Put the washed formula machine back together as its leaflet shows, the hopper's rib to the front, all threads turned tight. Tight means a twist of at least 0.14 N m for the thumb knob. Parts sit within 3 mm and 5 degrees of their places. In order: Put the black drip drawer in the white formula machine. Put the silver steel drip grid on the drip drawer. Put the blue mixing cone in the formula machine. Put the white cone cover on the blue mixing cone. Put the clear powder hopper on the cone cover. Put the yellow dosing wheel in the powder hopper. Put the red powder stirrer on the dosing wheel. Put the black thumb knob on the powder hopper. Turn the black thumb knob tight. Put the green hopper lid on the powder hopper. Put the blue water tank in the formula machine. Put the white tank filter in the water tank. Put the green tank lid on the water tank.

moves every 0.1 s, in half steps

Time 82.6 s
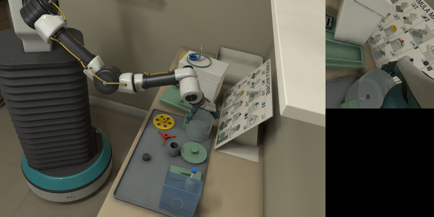C541 R561689456500600500588500548096t515481619i521611622m504611623r488609620l472605601e463649459

Rt500505503i500493503m500494502r500495501
Rm500494501r500495501
Rt500504502i500499500m500495500r500495500
Rt500506502i500498501m500499500l501497502
Rt500514504i500495502m500498501r500498500
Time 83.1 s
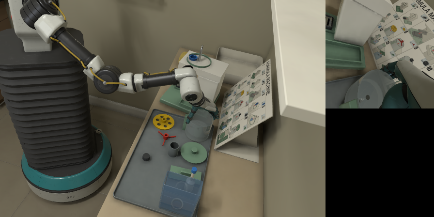C541 R561689456500600500588500548096t515483621i521607623m504605625r488602622l472603603e463648459

Rt500521505i500490503m500495501r500498500
Rt500523505i500487504m500493501r500497501
Rm500492501r500496501
hold
Rr500497500
hold
R497488499
R497472499
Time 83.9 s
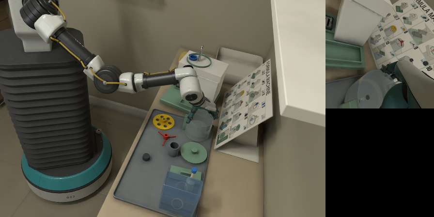C541 R561688456500600500588500548096t515485622i521607624m504605626r487602621l472600604e463648459

R497446507r501496501
R497424518
R497404530
R497396540501500502500
R495392545502500503500
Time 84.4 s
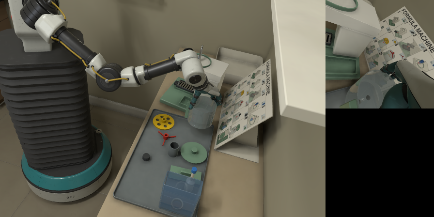C541 R561669461500600500588500548096t515484622i521606624m504605626r487601622l472600604e466645460

R494392551
R493394554501500502500
R493396556501502502500
R494396558
R492398559499504503500
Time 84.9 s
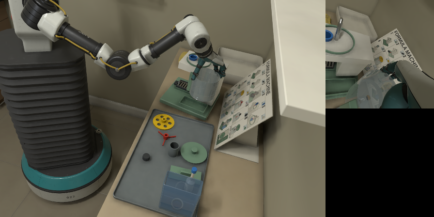C541 R560642475498600501588501547096t515484622i521606624m504605626r487601622l472600604e474636469

R491402565499506503500i498488503r501497501
R491406572500508500500
R491412576499508498500
R492416582497510499500
R495428590497512499500
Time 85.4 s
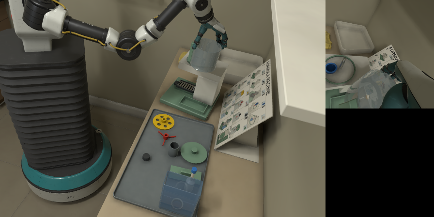C541 R559619493498600501592502540096t515485622i520606624m504605626r487602622l472600604e480623487

R499442600499514498500
R501458603499512498500
R504474601498510497500
R507490590
R507500576499504498500t499522504r501498500
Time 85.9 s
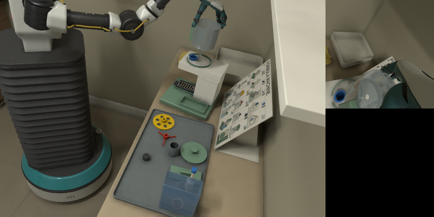C541 R560611519499600500595501531096t515485622i520606624m504605626r487602622l472600604e479614508

R505514549
R500536523
R500544507t498520504r501496501
R498536501
R497520502
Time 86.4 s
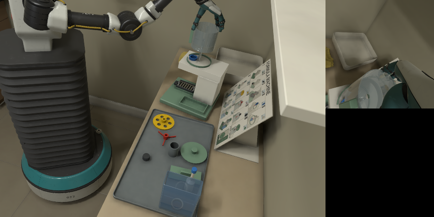C541 R561619525500600499595500530096t515486622i521607624m504606625r487603622l472600604e477618511

R495508503
hold
R496496500
R497496499
hold
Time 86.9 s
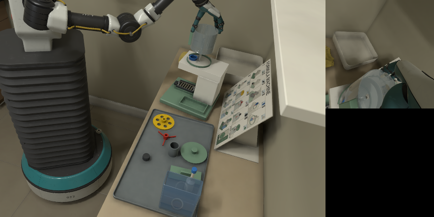C541 R561621526500600499595500530096t515486622i521606624m504606625r487602622l472600604e476620511

R498492501
R497478502
R496464500
R496452498
R495450489
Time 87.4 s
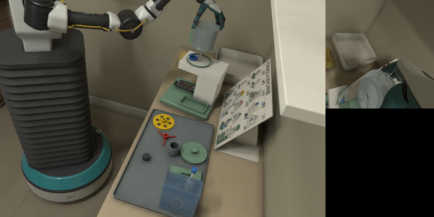C541 R561615525500600499595500530096t515486622i521606624m504606625r487602622l472600604e477615511

R493460466
R491478440500498500500
R489498415503496501500
R489518403503492501500t498519504i499487504
R489540403501492502500
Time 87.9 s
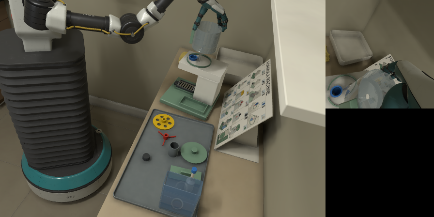C541 R560612508500600501595500533096t515485622i521607624m504606625r487602622l472600604e480617500

R490556412502490503500
R492568423502490503500
R493574429501490502500
R496582434500492500500
R499584437500494500500
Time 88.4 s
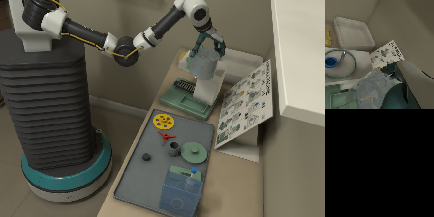C541 R559631487498600501591501541096t514484622i521606624m504605626r487602622l472600604e477632480

R498588440500494500500
R497590443499494498500t501521504i499488503r501497500
R499590446499494498500
R501590445497496499500
R504590446496496498500
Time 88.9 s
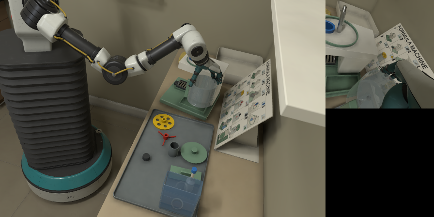C541 R559656471498600500589501545096t515485622i521607624m504605626r487602622l472600604e469643466

R502590447496496498500
R503586448496498498500
R504578453496498498500
R503566460t498519504r501496501
R503552470
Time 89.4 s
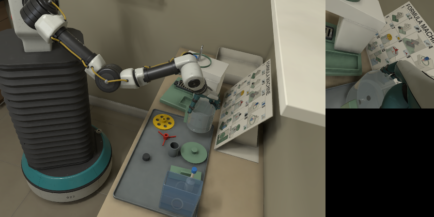C541 R561678458499600498588502548096t515485622i521607624m504605626r487602622l472600604e464647459

R499540484
R498528497499500498500
R497514502
hold
hold
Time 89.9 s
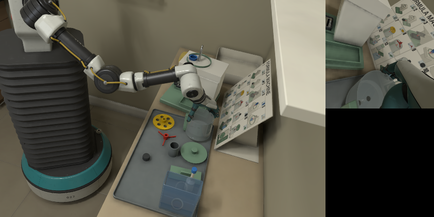C541 R561686456500600497588501548096t514484621i521606624m504604626r487601622l472600604e464648459

Ri498488503m501495500r501498500
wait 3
R497492502
Rt500521505r501497501
hold
hold
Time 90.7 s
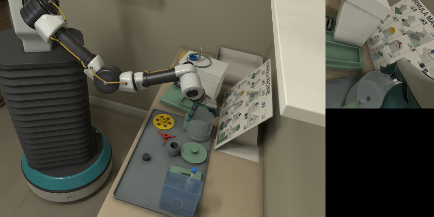C541 R561685456500600497588501548096t514483621i521605624m504604625r487600622l472600604e464648459

hold
hold
R498496501503500501500
R499496503506500501500t501522505i498491502r501499500
hold
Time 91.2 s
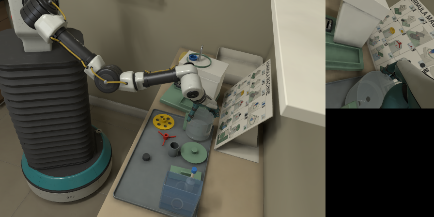C541 R562686456500600500588500548096t514483621i520605624m504603625r488600622l472600604e464647459

R497496502503502501500
R497496502503502501500
R498496501506500501500
hold
R498494501503500501500i499489503
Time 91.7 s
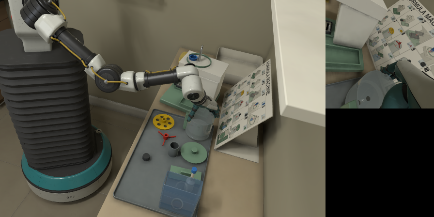C541 R562686456499600503588500547096t515484621i520605624m504604625r488601622l472600604e465646458

R498496504503500501500
R497498502
R497500502
R497502502
R497502502
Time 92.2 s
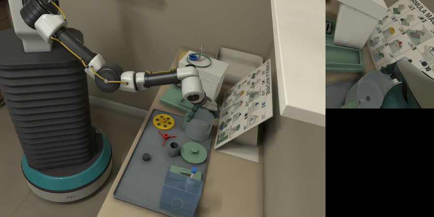C541 R562687456498600504588500547096t515484621i521605624m504604625r488601622l472600604e465646458

R497504502
R497504502
R497504502
hold
R496500500
hold
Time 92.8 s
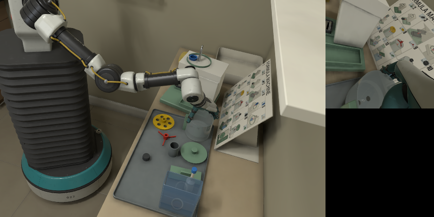C541 R562688456499600504588499547096t515484621i521606624m504604625r488601622l472600604e465647459

R498496501500500500500
hold
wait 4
Rt499518505i499490503
Rt500508502i499496501m500498500r500499500
Rt501500500i500501500m500501500r500501500
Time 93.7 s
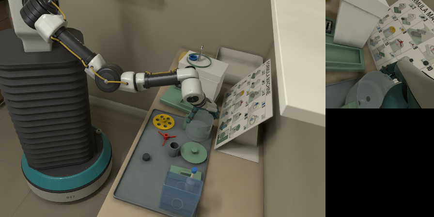C541 R562688456499600504588499547096t515482621i521605624m504604625r488601622l472600604e465646459

Rt501499500i500504499m500503500r500503500l500502499
Rt500497499i500506498m500505499r500504500l500504498
Rt500492495i500512493m500512493r500512495l500509494
Ri500510494m500509494
Rt499497497m500506496r500510495
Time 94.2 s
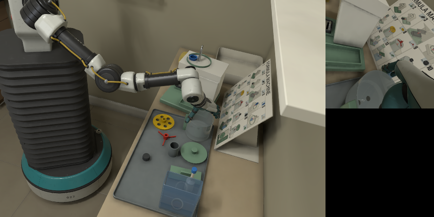C541 R562688456499600504588499547096t516474616i521614620m504615620r487613618l473606601e465646459

Rt499502500l500504497
hold
Rt500502500
R497484502t502502500l499504498
R497468502
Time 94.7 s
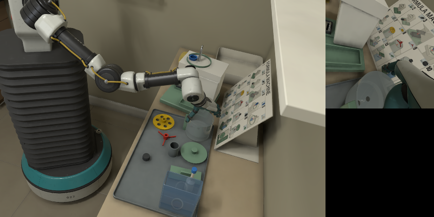C541 R562687456499600504588499547096t516478617i521615620m504616619r487616616l473609599e465646458

R490454504l499504497
R481450507l499503497
R460454515500502500500
R438460525501504502500l500501499
R419464532
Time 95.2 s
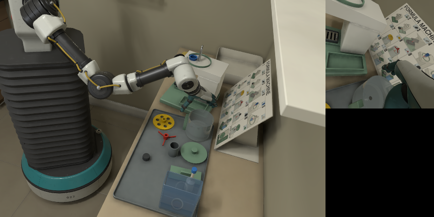C541 R552676460499600504589499546096t517479617i521615620m504616619r487616616l472613595e458651453

R406464538503502501500l500500501
R401466541
R399468542
R400472544
R400474544501498502500
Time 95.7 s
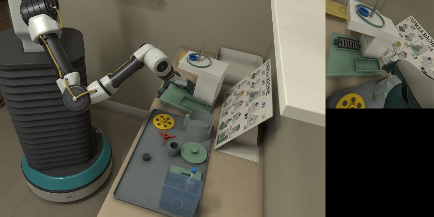C541 R527668471500600505589498545096t517479617i521615620m504616619r487616616l472613596e439656436

R403480544501496502500
R409484543499496503500
R420490538
R434496534
R450500526
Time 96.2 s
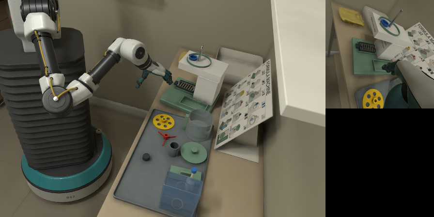C541 R506666480499600504588499547096t517479617i521615620m504616619r487616616l472613596e427650422

R465500519
R481500514
hold
hold
hold
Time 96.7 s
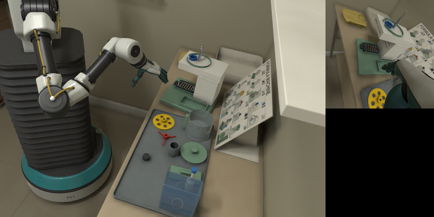C541 R502667482498600505588499547096t517479617i521615620m504616619r487616616l472613596e424649421

hold
hold
hold
R502500503
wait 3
Rt500500501i501502498
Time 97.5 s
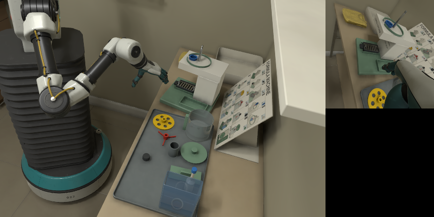C541 R503667482498600504588500547096t517479617i521615620m504616619r487616616l472613596e424650421

Ri499499500m500489502r500496501
Rt498504503i497496501m500464498r500475503l501488507
Rt498508504i495494502m501438477r501435485l504454509
Rt499510505i496495502m502443456r502432460l507431486
Rm501467459r502456453l506444458
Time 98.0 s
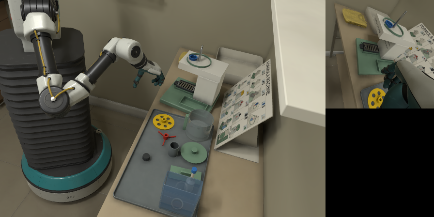C541 R503667482498600505588499547079t515485621i517605624m505554598r488553602l475565604e424650421

Rt500503502m500490479r502487466l504474457
Rm501498493l501496478
hold
Rr500500498l500500498
Rr500500498
Rl500500498
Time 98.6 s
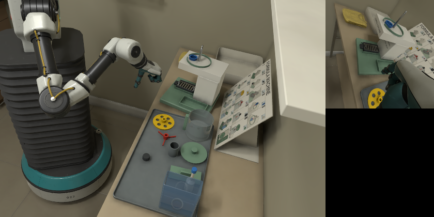C541 R503667482498600505588499547071t515488623i515605624m506544574r490540567l479539561e424650421

hold
Rl500500499
hold
hold
hold
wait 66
